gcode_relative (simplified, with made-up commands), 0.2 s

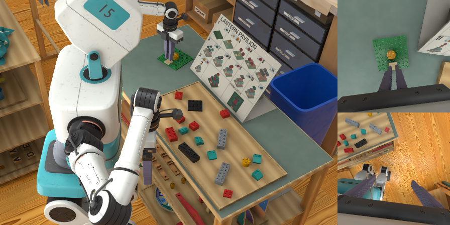R 240 -260 1063, 0 0 -100, 0 -100 0, 128. L 335 614 788, 0 0 -100, 71 -70 0, 13. Base. Camera 251 -1136 2146, 4 71 -70, 100 -2 3

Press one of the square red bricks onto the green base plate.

T2 G91 G1 X1.7 Y-23.6 Z27.0 A0.0 B-0.1 C-0.8 S25.6
